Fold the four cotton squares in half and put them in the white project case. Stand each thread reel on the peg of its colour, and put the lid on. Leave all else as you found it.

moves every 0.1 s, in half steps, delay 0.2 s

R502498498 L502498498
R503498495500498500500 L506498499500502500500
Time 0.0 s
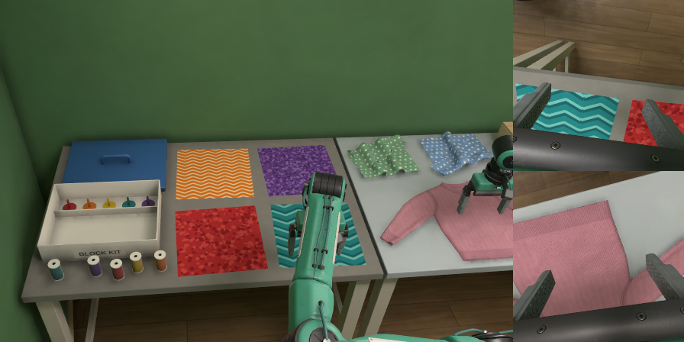C541 R674750499500600500400500494110e763709476 L550746451500600499400500494110e537704360

R503500493500496500496 L512500500500506500496
R506500491500492500500 L523500502500512500500
R507500484500486500496 L535502504500520500496
R508502478500480500500 L548504506500526500500
R510504476500478500496 L554506509500532500496
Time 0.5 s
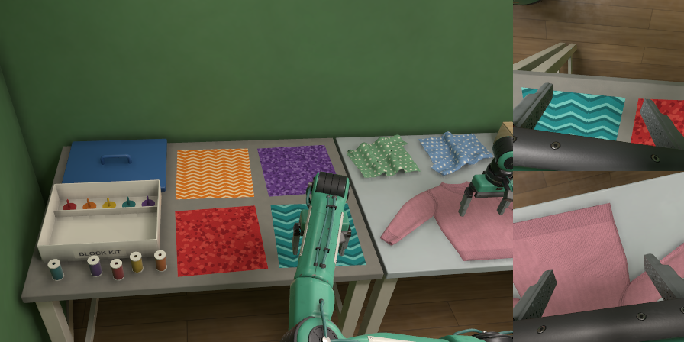C541 R675751497500600500401500489102e764709476 L553746452500600499400500501102e536704361

R510504474500476500500 L557506512502534500500
R510504474500476500495 L557506512502534500495
R510502474500476500500 L559506510500532500500
R510502474500476502496 L559506510500532500496
R510504474500476502500 L557504510500534500500
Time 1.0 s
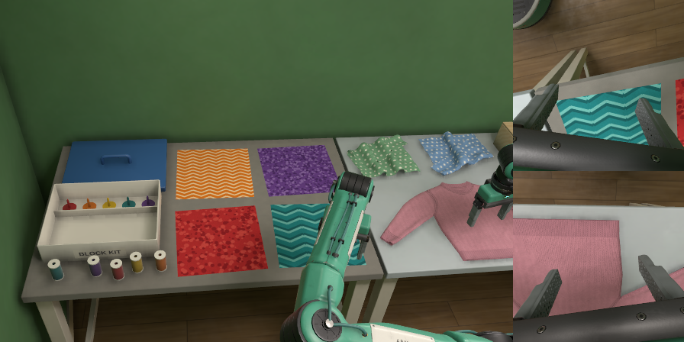C541 R677752491501600500405500468093e767711476 L568748455500600499405500531093e537700366

R510504476500476500496 L559504510500534500496
R510502476500476498500 L559506510502532500500
R510502474500476500496e508500499 L559506510502534500496
R510504474500476500500 L557506510500534500500
R510504474500476500496 L557506510500532500496
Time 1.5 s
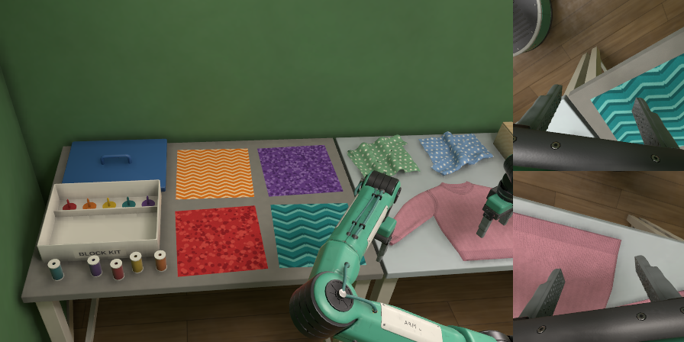C541 R679753484500600500416500446081e770712476 L584751458499600499420500560081e541690375

R510502474500476500500 L557506512502532498500
R510502474500476500496 L557506510502534498496
R510504474500476500500 L557506510500534500500
R510504474500476500496 L559504510500532500496
R510504474500476500500 L559504510500532500500
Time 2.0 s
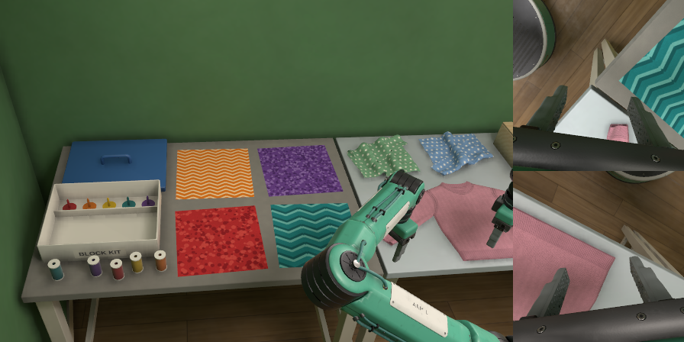C541 R681755478500600500431500428073e772713475 L599753462500600500443500582073e546682385

R510504474500474500495 L557506510502534500495
R510502474500474500500 L557506510502534500500
R510502474500476500496 L557506510500532500496
R510504474500476500500 L559506510500532500500
R510504474498476500496 L559506512500534498496
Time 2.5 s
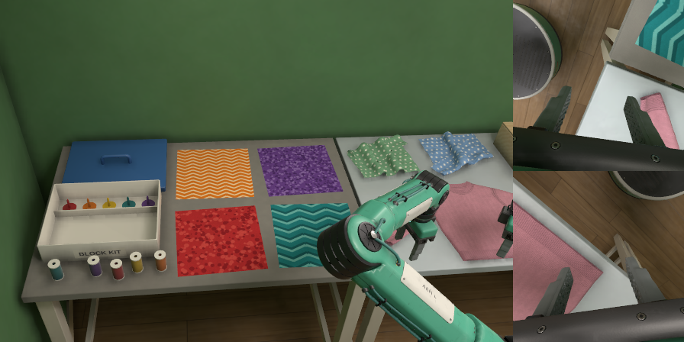C541 R683756471500600501450501413060e774715475 L615755465499600500472500596060e554676397

R510504474498476500500 L557506510500534498500
R510504474500476500497 L557506510500532500497e527496550
R510502476500478500500 L554506509502530500500e525504550
R509502480500480500500 L548504508502528500500e518512546
R505502483500486500500 L536502506500520500500e513514536
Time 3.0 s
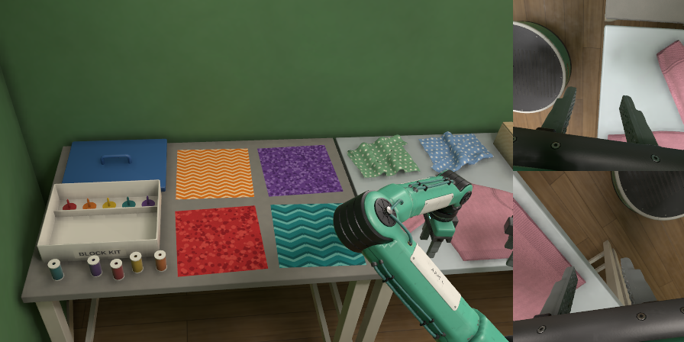C541 R685757464500600500471500404053e776717476 L630757469500600500504500600053e562672410

R504500487500490500500 L523502504500512500500
L513500502500508500500
L506498499
hold
hold
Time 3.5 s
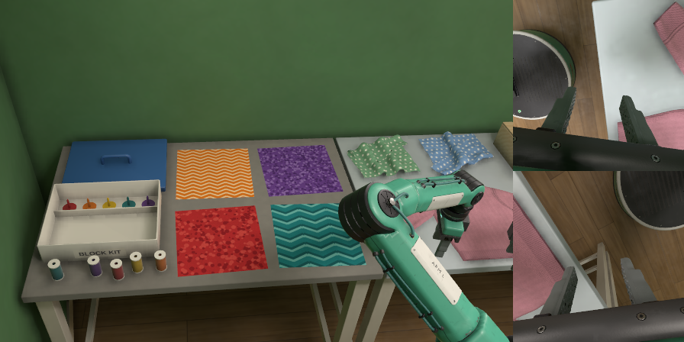C541 R686758461500600500481500402053e776718476 L637758470499600500519500598053e566674418

hold
hold
R501498496 L501496496
R503498495
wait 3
B501502501
B503508503
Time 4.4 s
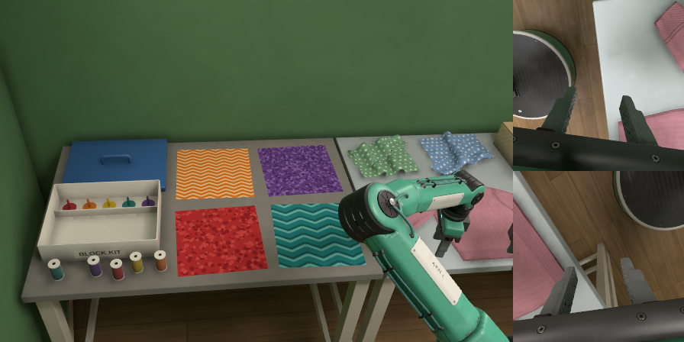C541 R687758461500600500481500402053e776718476 L637758470500600500519500598053e566674418

B507516507
B511524511
B514531514
B516538516
B518544519
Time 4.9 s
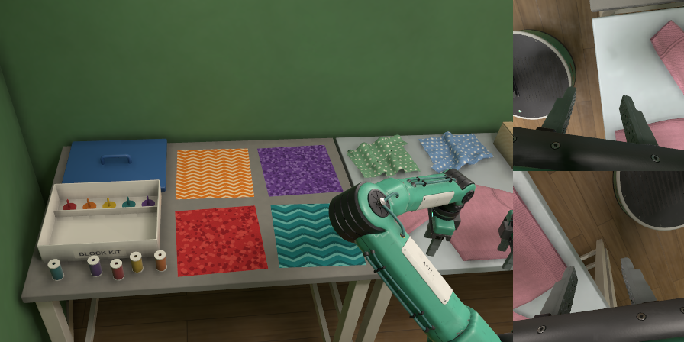C541 R678758463500600500483500401053e767718480 L629757471499600500516500599053e558674418

B521550521
B523554524
B524558525
B525561526
B526562527
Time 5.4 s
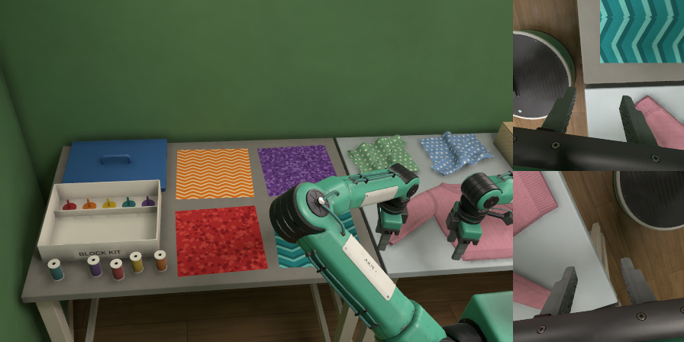C541 R644758470500600500491500400053e731718493 L594758474499600500509500600053e528674415

B526563528
B526563528
B526561527
B525559526
B523556524
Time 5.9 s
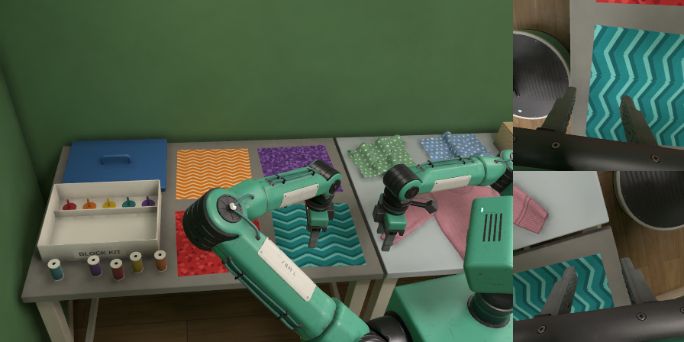C541 R596758475500600500501500400053e681718507 L546758474500600500498500600053e487674408

B521551522
B519546520
B517540518
B515533515
R504498499 B512526512
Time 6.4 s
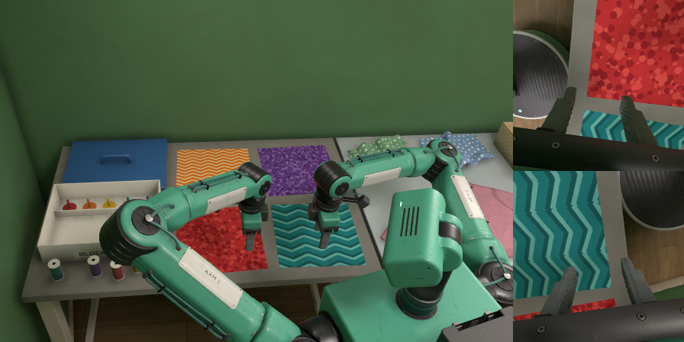C541 R555758475500600500511500401053e637718515 L505758470500600500489500599053e452674399

B508519508
B504511505
B503505502
B510504500
B523508499
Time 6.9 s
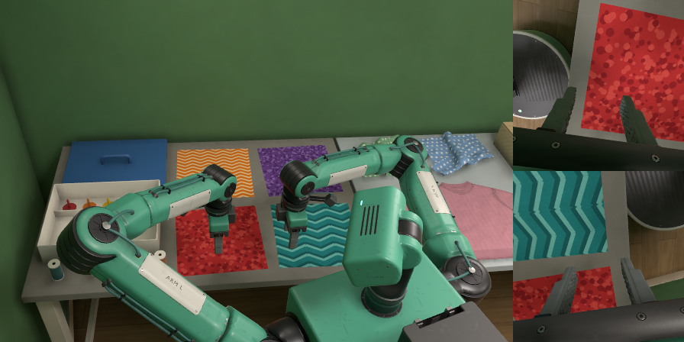C541 R536758474500600500515500401053e617718518 L487758467500600500485500599053e437674394

B536513500
B544517500
B546518500
B542516500
L507494493502500500500 B534512501
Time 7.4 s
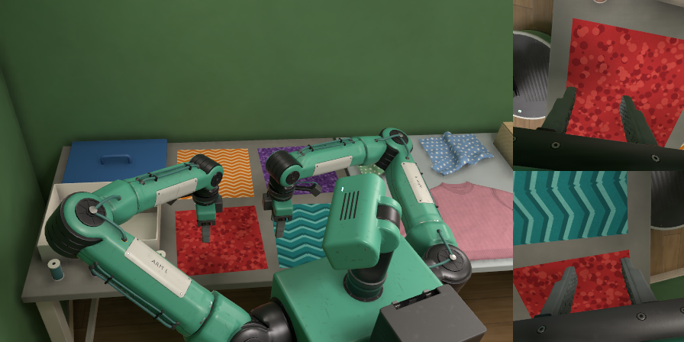C541 R526758486500600500515500401053e606718529 L476758478500600499485500599053e426674406

B521508501
hold
hold
hold
hold
